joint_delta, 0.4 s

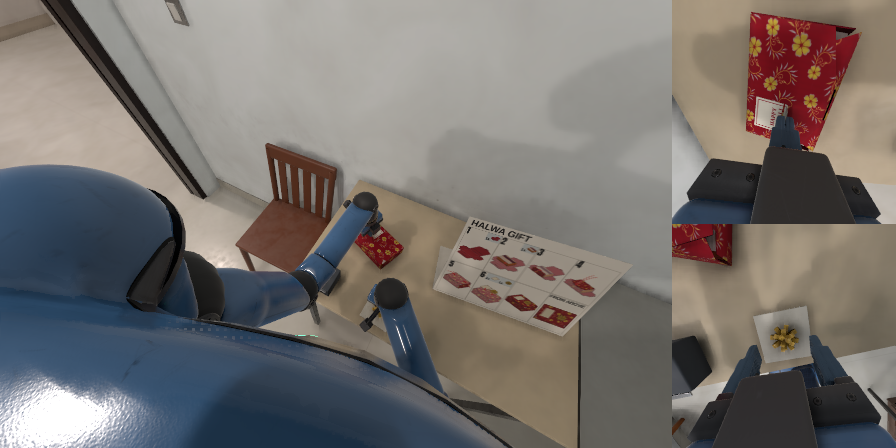R joints -42 -9 114 -8 -99 49, 340 -23 83, 17 -3 -99, -15 -99 0, 70. L joints -10 17 80 4 -84 -107, 584 110 71, 21 -11 -97, -86 45 -24, 0. Torso joints 733. Base. Camera 93 29 866, 50 23 -84, 42 -91 0

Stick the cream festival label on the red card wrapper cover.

R500499501500500500500 L495521471488474506539 B500500500
